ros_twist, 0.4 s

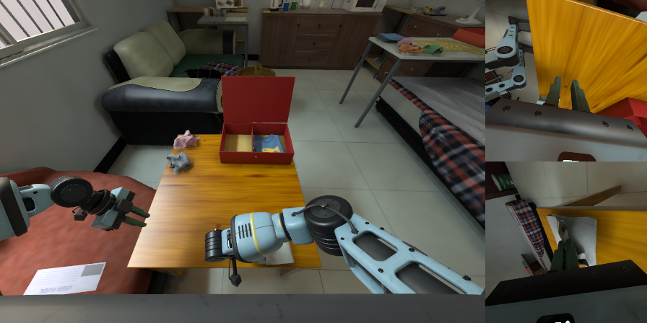R 349 -87 583, 10 -77 -63, -2 63 -78, 2. L 413 329 691, -1 -42 -91, 100 -1 -1, 20. Base. Head 0 50. Camera 216 0 1226, 64 0 -77, 0 -100 0

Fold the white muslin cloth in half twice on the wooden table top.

right_twist: {linear: {x: 0.001, y: 0.004, z: -0.005}, angular: {x: -0.04, y: 0.00, z: 0.00}}
right_gripper: {position: 0.000}
left_twist: {linear: {x: 0.000, y: 0.000, z: 0.000}, angular: {x: 0.00, y: 0.00, z: 0.00}}
left_gripper: {position: 0.020}
cmd_vel: {linear: {x: 0.000, y: 0.000}, angular: {z: 0.000}}
head: {pan: 0.00, tilt: 0.00}
